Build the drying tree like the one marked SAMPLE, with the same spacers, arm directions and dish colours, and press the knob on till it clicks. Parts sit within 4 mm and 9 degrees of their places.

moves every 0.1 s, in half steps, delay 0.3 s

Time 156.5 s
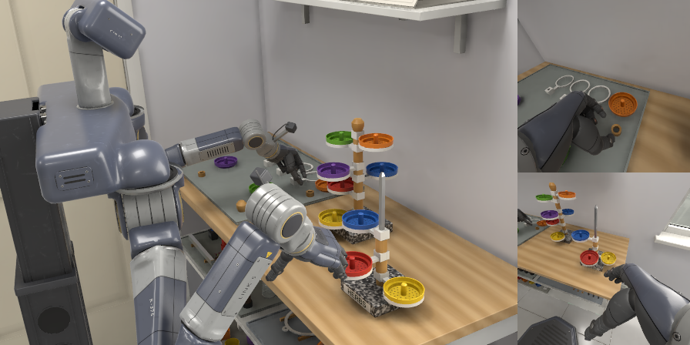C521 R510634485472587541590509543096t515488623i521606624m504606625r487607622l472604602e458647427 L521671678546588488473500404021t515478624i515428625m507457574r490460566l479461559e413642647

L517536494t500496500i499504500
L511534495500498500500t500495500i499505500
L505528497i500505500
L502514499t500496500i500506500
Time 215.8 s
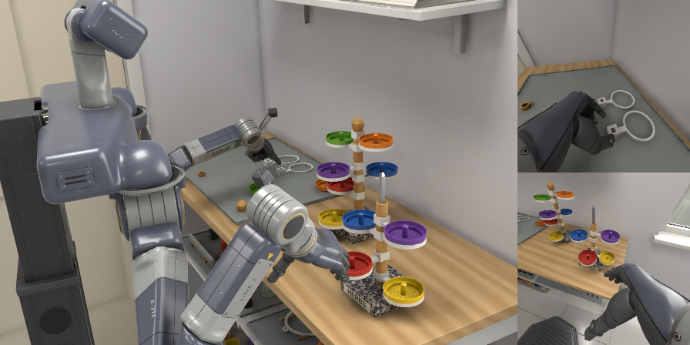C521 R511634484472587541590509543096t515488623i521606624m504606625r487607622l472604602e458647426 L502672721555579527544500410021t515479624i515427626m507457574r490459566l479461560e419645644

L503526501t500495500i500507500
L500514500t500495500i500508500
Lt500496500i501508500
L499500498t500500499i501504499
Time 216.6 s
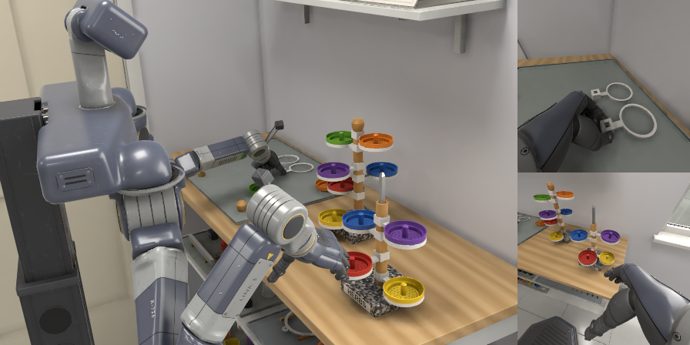C521 R511634484472587541590509543096t515488623i521606624m504606625r487607622l472604602e458647426 L506681723556579527544500410011t515474624i515438626m507457574r490459566l479461560e422646643

L497494499t502480494i503519493m500500497r500500497l501499497
L497470499m500500497e497486511
L498442497m500500497r500500497l500500498e491480515
L489420479500512500500m500500497r500500497l500500498
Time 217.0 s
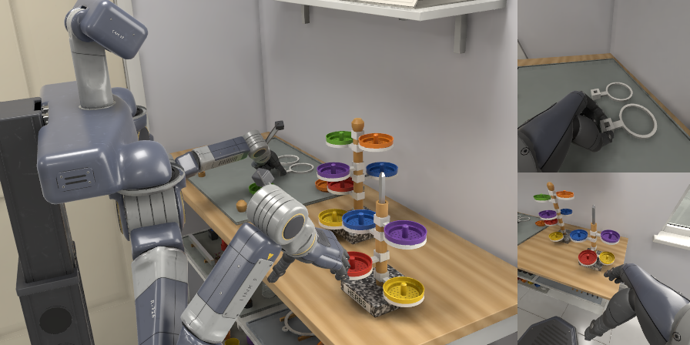C521 R511634484472587541590509543096t515488623i521606624m504606625r487607622l472604602e458647426 L506681723555579527544500410009t515472624i515439625m507457571r490460562l479461556e422646643

L479412459500524500500
L471410445500532500500m500500497r500499498l500499498
L470416436500536500500e437496501
L468420433500538500500e437492501
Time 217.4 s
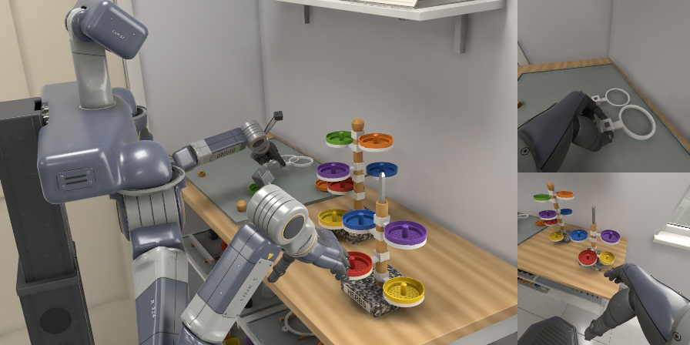C521 R511634484472587541590509543096t515488623i521606624m504606625r487607622l472604602e458647426 L505668720557579524539500408009t515472624i515439625m507456567r490460559l479460553e416644645

L468420433500540500500m500499498r499499499l500499499e444488502
L469420432500540500500e450484503
L469420432500540500500e457478506
L469420432498540501500i503518494r500499499e462474507
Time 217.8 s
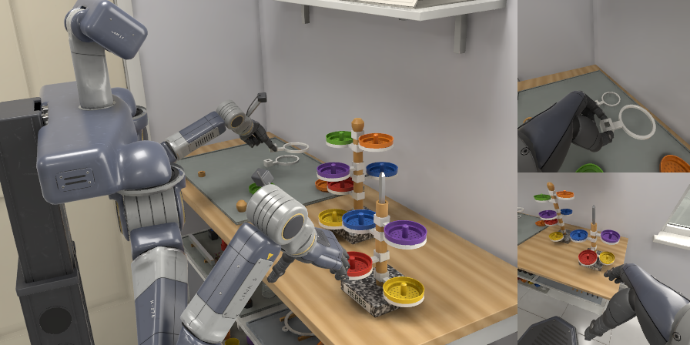C521 R511634484472587541590509543096t515488623i521606624m504606625r487607622l472604602e458647426 L498650706561579509513501401009t515472624i515439625m507456564r490459557l479459552e403643645

L469418432497540499500e468470508
L468418433499540498500e471466511
L468416433500540500500
L470414434500540500500
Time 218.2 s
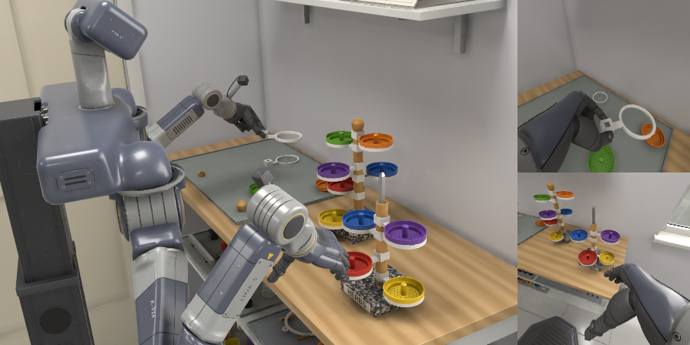C521 R511634484472587541590509543096t515488623i521606624m504606625r487607622l472604602e458647426 L492633691561579491484500401010t515471624i515438626m507455563r490458556l478459551e395638646

L472412433500540500500
L472412435499538498500e493450519
L474414439497536499500
L477426448498530501500
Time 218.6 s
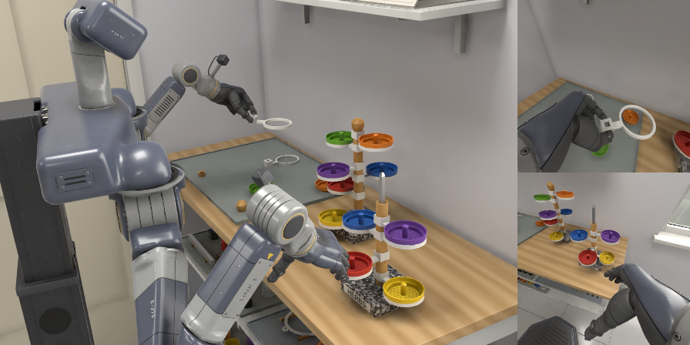C521 R511634484472587541590509543096t515488623i521606624m504606625r487607622l472604602e458647426 L485616676555579474457501410009t515471624i515438626m507455563r490458556l478459551e391630649

L483442461500522500500
L489466479499512498500
hold
hold
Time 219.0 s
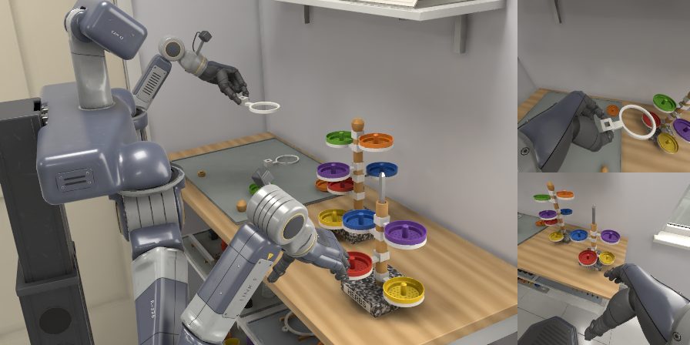C521 R511634484472587541590509543096t515488623i521606624m504606625r487607622l472604602e458647426 L480599663547579462437500423009t515471624i515438626m507455563r490458556l478459551e391620653

hold
hold
B500500499
B500502492
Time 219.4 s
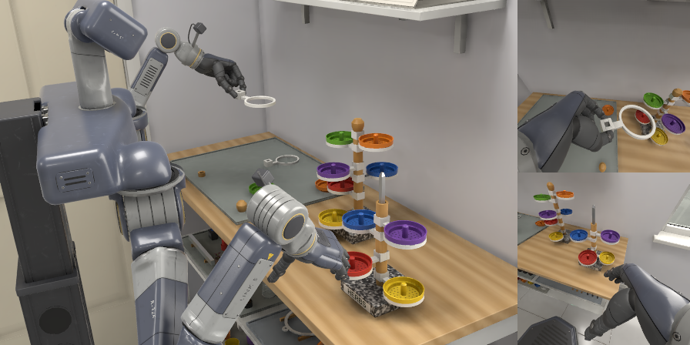C521 R511634484472587541590509543096t515488623i521606624m504606625r487607622l472604602e458647426 L479597661546579460434500425009t515471624i515438626m507455563r490458556l478459551e392619653

B500505480
B499508466
B499511453
B499514442
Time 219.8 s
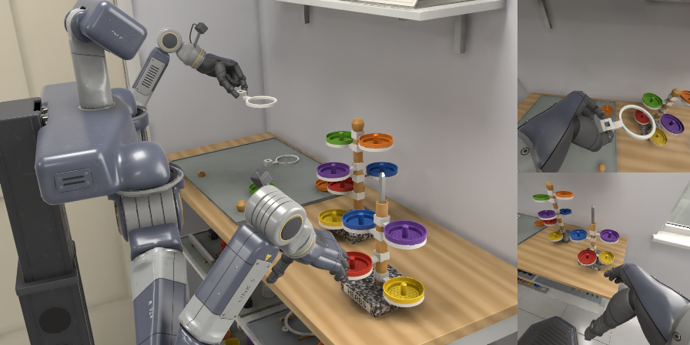C521 R509634482474587542591509540096t515488623i521606624m504606625r487607622l472604602e455647426 L483596660545579458432500427009t515471624i515438626m507455563r490458556l478459551e395619655

B499516434
B499517429
B500518427
B500518428
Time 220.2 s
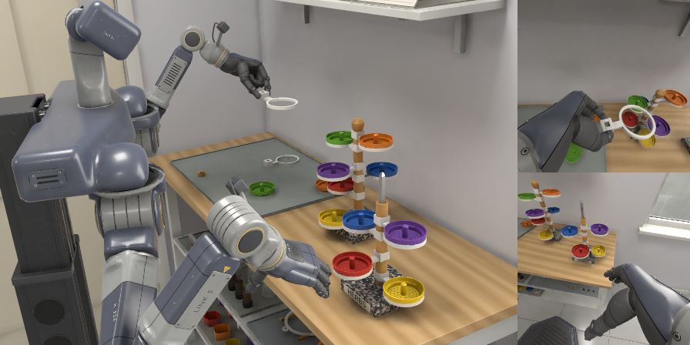C521 R498634472481587545597509524096t515488623i521606624m504606625r487607622l472604602e436647425 L502597652538579451421500439009t515471624i515438626m507455563r490458556l478459551e414619661

B499516432
B499514438
B500512448
B500510460
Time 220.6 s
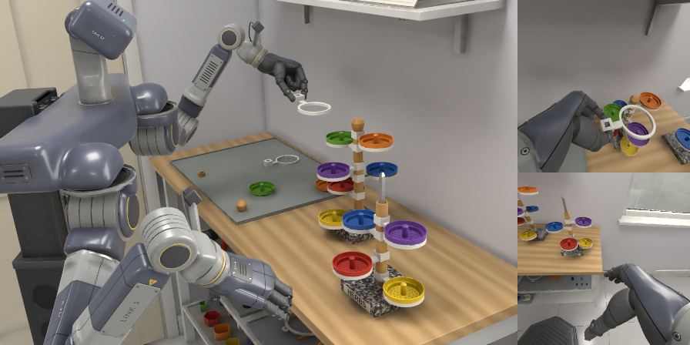C521 R482634462491587548600509503096t515488623i521606624m504606625r487607622l472604602e411647430 L524597637526579444409500458009t515471624i515438626m507455563r490458556l478459551e441619664

B499506474
B499503488
hold
hold
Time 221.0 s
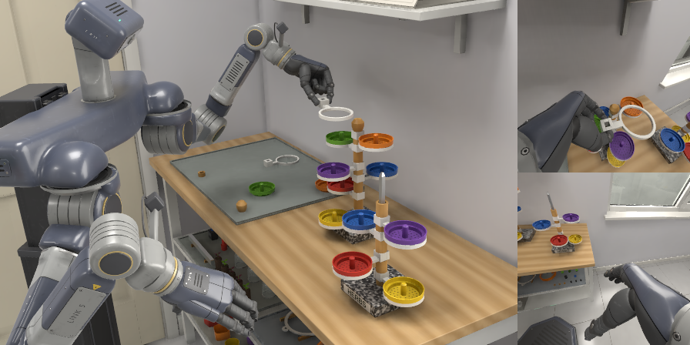C521 R471634458497587549599509490096t515488623i521606624m504606625r487607622l472604602e397647435 L536597626519579441405500469009t515471624i515438626m507455563r490458556l478459551e456619664

hold
hold
hold
hold
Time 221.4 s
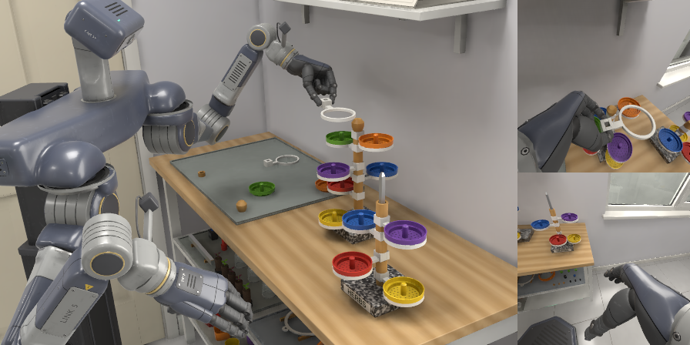C521 R471634457498587549599509490096t515488623i521606624m504606625r487607622l472604602e396647435 L536596625519579441405500470009t515471624i515438626m507455563r490458556l478459551e457619664

hold
L500504474500508500500
L502508447500518500500
L506514419500528500500
L506518400500534500500e544506484
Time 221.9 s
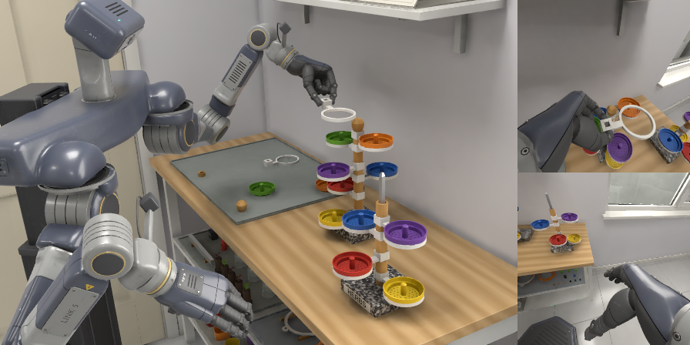C521 R471634457498587549599509490096t515488623i521606624m504606625r487607622l472604602e396647435 L536597625519579441405500470009t515471624i515438626m507455563r490458556l478459551e458620663

L508520391500536500500e548508479
L508518391500538500500e555506475
L509518393499538498500e558504471
L509518398499538498500
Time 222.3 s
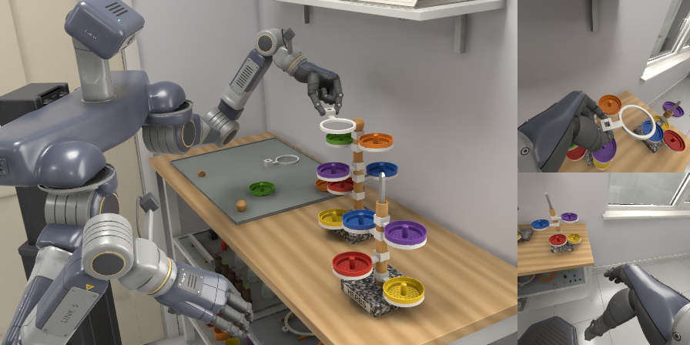C521 R471634457498587549599509490096t515488623i521606624m504606625r487607622l472604602e396647435 L537600606505579439400500492009t515471624i515438626m507455563r490458556l478459551e467621660

L514512404500538500500
L518508411500538500500
L519506420500538500500
L520506426500536500500
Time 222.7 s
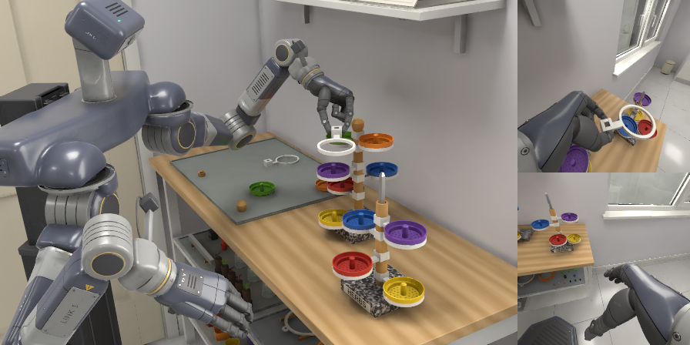C521 R471634457498587549599509490096t515488623i521606624m504606625r487607622l472604602e396647435 L539605583487579440402500521009t515471624i515438626m507455563r490458556l478459551e481622652

L523502431499536498500
L525500435499538498500e553478448
L526500439500538500500
L528498443500536500500
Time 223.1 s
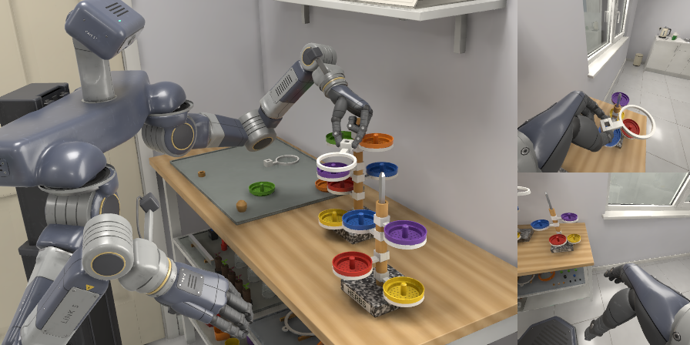C521 R471634457498587549599509490096t515488623i521606624m504606625r487607622l472604602e396647435 L544606566470579446412500548009t515471624i515438626m507455563r490458556l478459551e494619642

L529496444499536498500
L528496447499538498500
L528496450500536500500
L526494455500534500500
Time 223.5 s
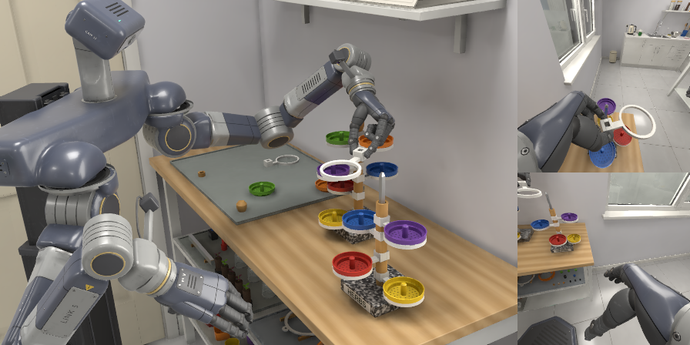C521 R471634457498587549599509490096t515488623i521606624m504606625r487607622l472604602e396647435 L550606553456579457429500571009t515471624i515438626m507455563r490458556l478459551e505613628

L521494466500526500500
L512496478499516498500
L505498490499508498500
L502498499500504500500
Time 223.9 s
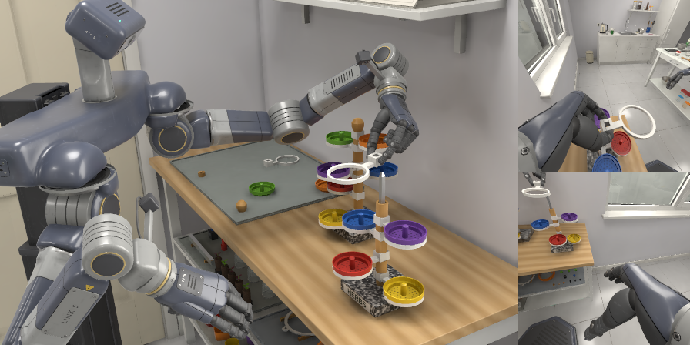C521 R471634457498587549599509490096t515488623i521606624m504606625r487607622l472604602e396647435 L555605542446579470451500587009t515471624i515438626m507455563r490458556l478459551e513603610

L499500503
hold
hold
hold
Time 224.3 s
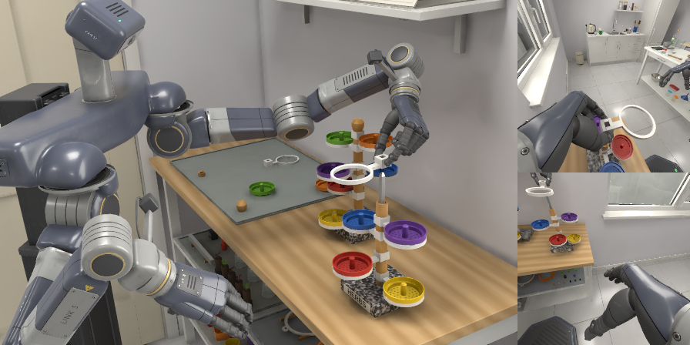C521 R471634457498587549599509490096t515488623i521606624m504606625r487607622l472604602e396647435 L557605540444579473457500590009t515471624i515438626m507455563r490458556l478459551e514601606

hold
hold
L498498504
hold
hold
L497500502
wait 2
L498508504496500505500
L498520504491502508500
L498528504493502507500
